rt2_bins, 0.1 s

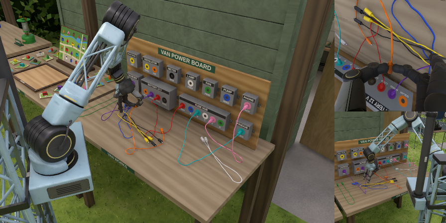R 488 484 118, 42 -18 -89, -58 71 -41, 7, tips 0 -16 159, 30 107 170, 0 15 160, -30 106 170. Base. Camera 178 -888 985, 29 79 -54, 94 -34 1

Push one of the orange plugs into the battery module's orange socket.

0 123 143 128 120 123 119 255 128 128 128 128 126 129 128 128 128 128 126 129 128 128 128
